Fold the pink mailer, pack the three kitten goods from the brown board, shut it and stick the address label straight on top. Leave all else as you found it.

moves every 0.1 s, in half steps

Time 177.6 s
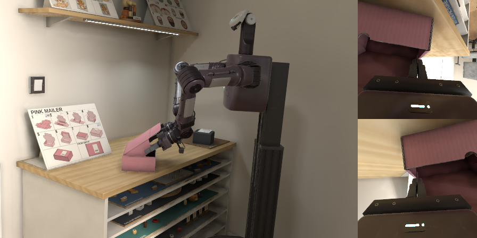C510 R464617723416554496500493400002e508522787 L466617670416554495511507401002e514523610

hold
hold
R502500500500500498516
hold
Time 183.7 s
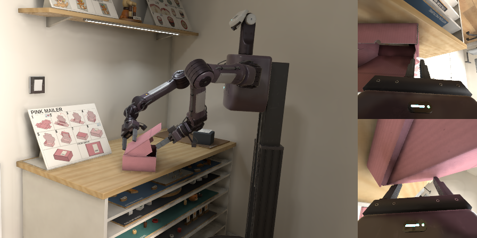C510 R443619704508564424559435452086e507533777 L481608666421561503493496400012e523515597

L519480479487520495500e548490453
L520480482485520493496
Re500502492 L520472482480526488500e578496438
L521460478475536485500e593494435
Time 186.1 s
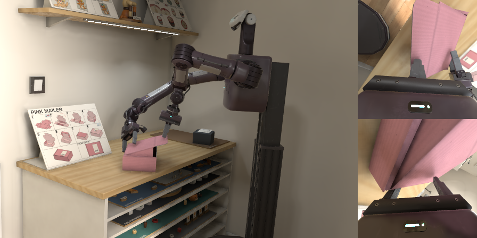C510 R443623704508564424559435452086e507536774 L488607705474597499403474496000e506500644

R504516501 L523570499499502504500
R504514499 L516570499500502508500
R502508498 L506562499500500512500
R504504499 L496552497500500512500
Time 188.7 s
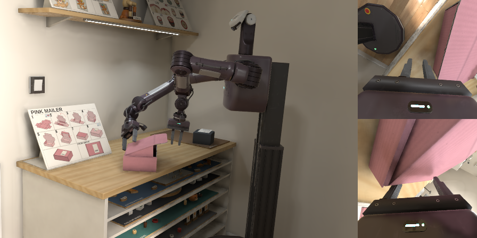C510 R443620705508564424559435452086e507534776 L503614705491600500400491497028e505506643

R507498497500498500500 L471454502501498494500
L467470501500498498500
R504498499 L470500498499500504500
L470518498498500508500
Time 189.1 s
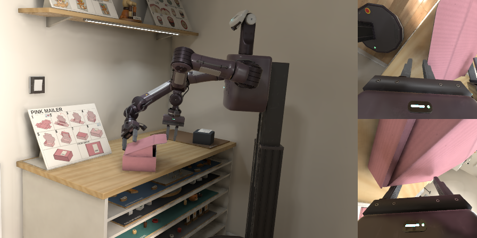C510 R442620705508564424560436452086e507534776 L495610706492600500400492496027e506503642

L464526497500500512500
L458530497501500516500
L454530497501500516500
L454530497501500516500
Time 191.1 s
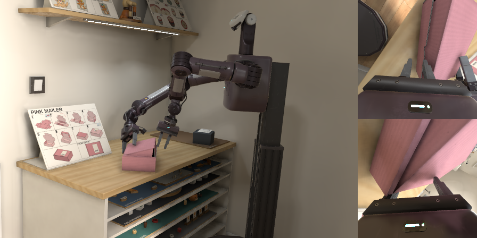C510 R443625705509563423560434454086e507538772 L485619705474597499404474496028e505508646

R506520499 L549478500e502488502
R506520499 L547476499499500494500
R506518499 L539472500500500488500
R506518499 L529472500500500488500
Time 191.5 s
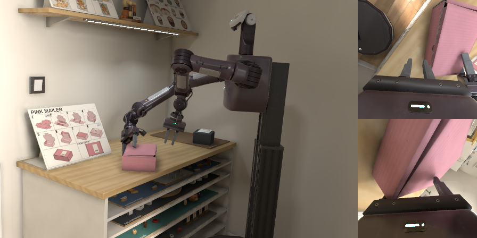C510 R443628705509563423560435453086e507540771 L494613706479598499402479496028e505505645

R506516499 L520476500500500490500
R506512499 L515480499500500490500
R506510499 L510484500500500490500
hold
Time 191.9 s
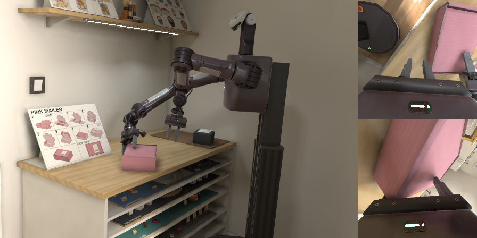C510 R443629705509563423560434454086e508541769 L497610706486599499401486496028e506503643

hold
hold
hold
R504488503 L502492472504488501504
R500466508 L502486441507476504511
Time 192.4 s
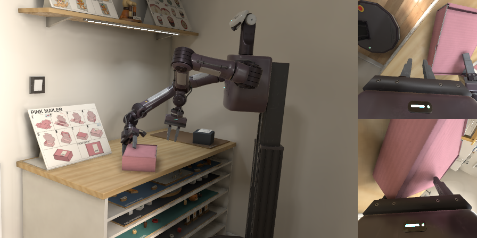C510 R443628705509563423559434453086e508541770 L497609704486599500401486492028e506503640

R492438519 L502480413511466506500e518486402
R490422531502500500494e493442535 L503474395515458507518e533484378
R491412533e495440536 L504472389515454505500e548490367
R497414526500500500494e500448531 L502474388515454505512e565496370
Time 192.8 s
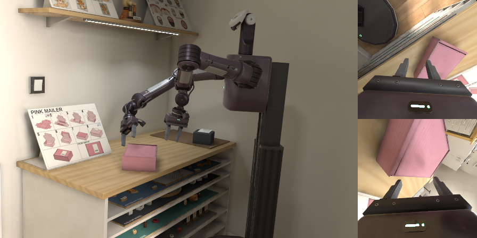C510 R440613711509564424560435452080e507528780 L497604682481598505409484461046e513500615

R500428510500500500494 L500476392515454507500e576502379
R502448500 L499474394513454507507e589508385
R503472496500498500494 L500474390513456505500e606514393
L500474388515454505506e625518399
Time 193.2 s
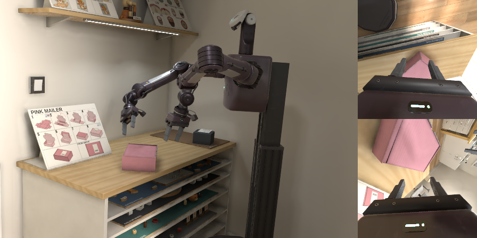C510 R440601712509564424560435452068e507521784 L497599658474596508429486431060e534501588

R504498501500500500494 L500474390515454507500e634542413
L499474394513456507504e632556433
R502498502500500500494 L500480408511462504500
L501484433507470504500
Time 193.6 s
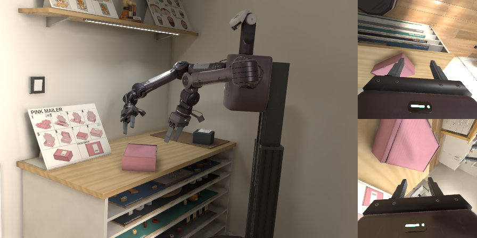C510 R440601712509564424560436452056e507520784 L496594638467594509452492412070e564511573

R502500502500500500494 L501490464504484503500
hold
R504498503498500500494
R504498503
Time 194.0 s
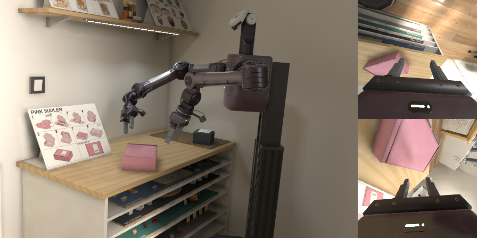C510 R440601712509564424559435453044e507521784 L496592631465593508461494408070e570513572

R504498501500500502494
hold
R502498502500500500494
hold
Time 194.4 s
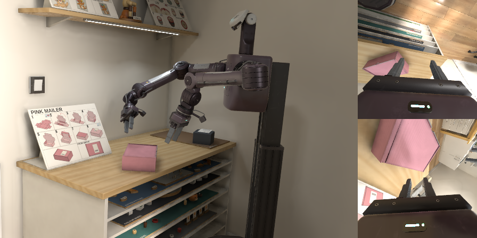C510 R440601711509564424560436453032e507521784 L496592631465593508461494408070e570513572

hold
hold
hold
R504498503 L502498502
hold
L502498502
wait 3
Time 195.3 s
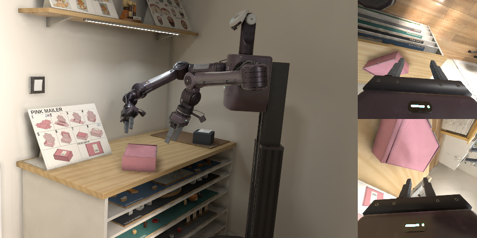C510 R440601712509564424560435453032e507521784 L496592631465593508461494408070e569513572

R504498499
R507498495496502499500
R508498489493502496500
R511500484491502496500
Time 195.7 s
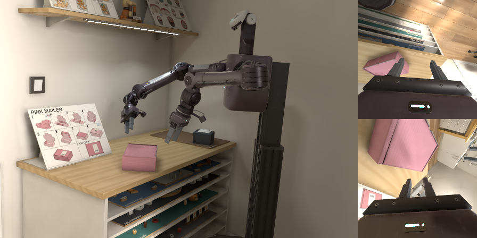C510 R441601710509561422558433454032e507522785 L496592631465593508461494408070e569513572

R513500476489504496500
R515500475487506493500
R516496473485506493500e504536501
R516494473483506492500e506538501
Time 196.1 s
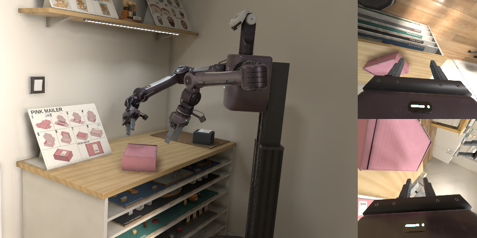C510 R444601704509552415553425459032e509527786 L496592631465593508461494408070e569513572

R514494472482508490500e509544498
R511490474480510490500
R511488478478512489500
R508484483478514489500
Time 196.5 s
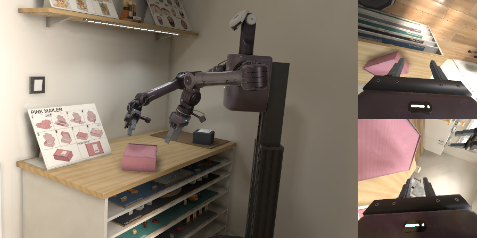C510 R446599698505538408543416468032e511536788 L496592631465593508461494408070e569513572

R504484491476514487500e522550504
R500482498476516487500e524556503
R496482507476518487500e529554506
R492480519476520489500e531548510
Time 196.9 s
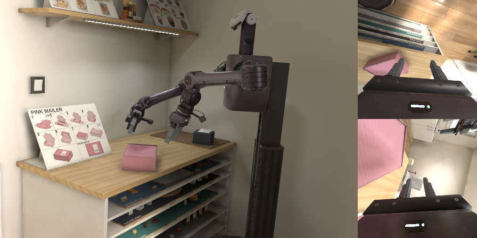C510 R445596698496521402531407479032e517547791 L496592631465593508461494408070e569513572

R487484532476522489500e534548513
R483484543476524489500e538546512
R482488558478524487500e540544512
R481490572480526488500e544542513
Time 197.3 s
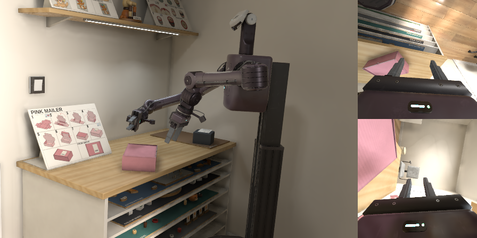C510 R440593709479506402519402490032e526557795 L496592631465593508461494408070e569513572

R483494584482528490500e548540516
R484498597484528491500e550534516
R486502607486528491500e550530516
R492504617487530491500e554530517
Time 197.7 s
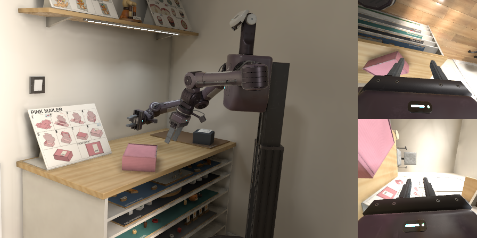C510 R436593731458497409510401498032e538565799 L496592631465593508461494408070e569513572

R497506624489530492500e554524517
R504508629491528492500e552518517
R510508633493528493500e551514519
R518508634495528495500e554510517
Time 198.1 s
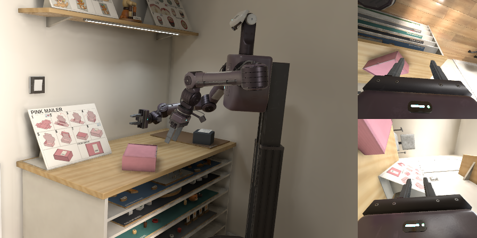C510 R437595759439496421504400502032e551570804 L496592631465593508461494408070e569513572

R523506635497528495500e552506517 L502498500
R530504631499526494500e550504516
R533502627503524496500e548502516
R538498622503522496500e545498517
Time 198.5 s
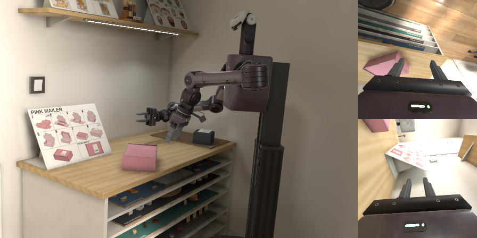C510 R444597789425499434501400501032e564571808 L496592631465593508461494408070e569513572

R540494614503522496500e544496515
R542492606505520497500e540492514
R541490598507518497500e534490513
R541486590507516497500e530492512
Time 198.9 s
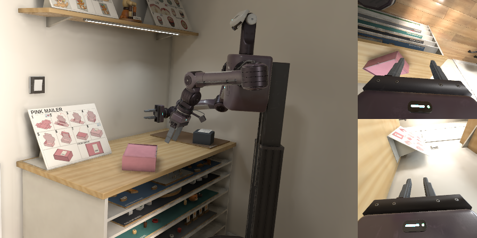C510 R453595812416503446498400497032e574569811 L496592631465593508461493408070e569513572

R539484579506514499500
R537484569506512499500
R533484560504510499500
R528486551504510499500
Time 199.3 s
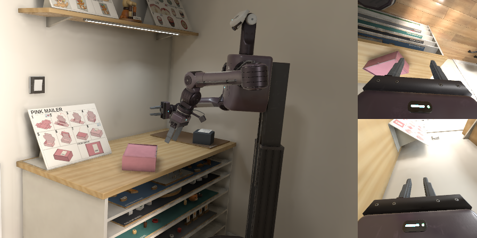C510 R460592827412506453496400493032e580567814 L496592631465593508461493408070e569513572

R524488542504508499500
R520488531504506499500
R514490521e502500500
R508494510e496500499
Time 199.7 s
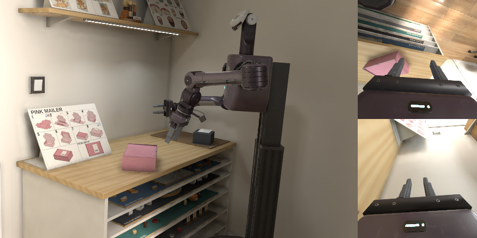C510 R464590834410508457495401491032e583566815 L496592631465593508461493408070e569513572

R504496503
hold
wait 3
R503498496
R503498495
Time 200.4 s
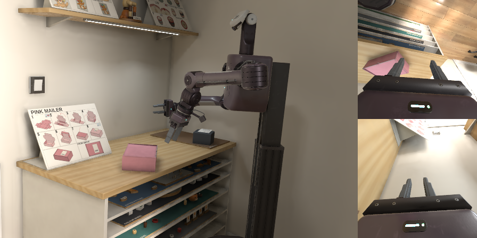C510 R464590834410508457495401491032e583565815 L496592631465593508461493408070e569513572

hold
hold
hold
B502505493
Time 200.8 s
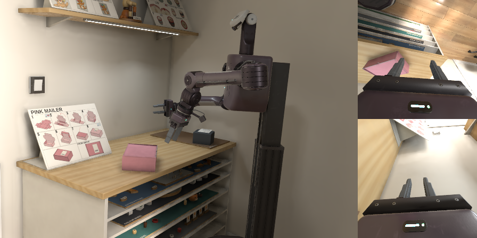C510 R464590833410508457495401491032e583566814 L496592631465593508461493408070e569513572

B506515480
B511526463
B516535449
R498496491 B520542440
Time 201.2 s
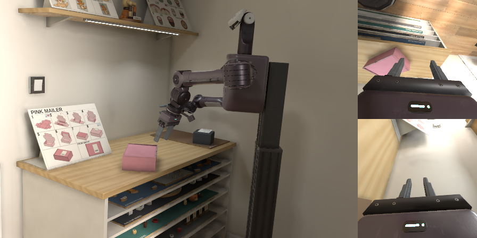C510 R476590836406508468494401492032e590566805 L483592632467593512450493414070e552513565

B522546435
B522547433
B520543437
B517537446
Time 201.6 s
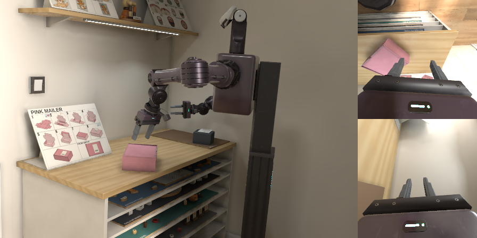C510 R494590837401508487493401493032e601566785 L461592636470594519434494425070e515513557

B513528459
B508518474
B503507489
B500503490
